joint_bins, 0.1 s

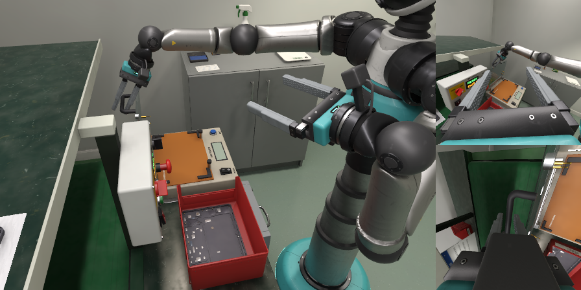R joints 78 32 -61 44 -114 67 -83, 662 -292 273, 51 6 -86, -86 1 -51, 24. L joints 26 17 26 137 -87 92 3, 346 105 488, 45 -89 -7, -85 -45 27, 80. Torso joints 304. Camera 540 563 745, -16 -78 -60, -98 21 0

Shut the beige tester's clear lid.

128 128 128 127 128 128 127 22 128 128 128 128 128 128 128 255 128
